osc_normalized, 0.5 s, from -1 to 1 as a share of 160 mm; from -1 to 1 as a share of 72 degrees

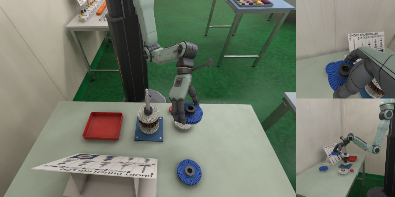R 643 -144 240, 49 9 -87, 19 -98 0, 100, tips 20 -3 149, 31 117 150, 8 116 150, -13 51 68. Base. Camera 867 -500 783, -55 36 -75, 58 81 -4

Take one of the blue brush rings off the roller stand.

[0.355, 0.266, -0.618, 0.004, 0.004, 0.026, -0.48, 0.000, 0.000, 0.000, 0.000, 0.000, 0.000, 0.000, 0.000, 0.000, 0.000, 0.000, 0.000, 0.000, 0.000, 0.000]
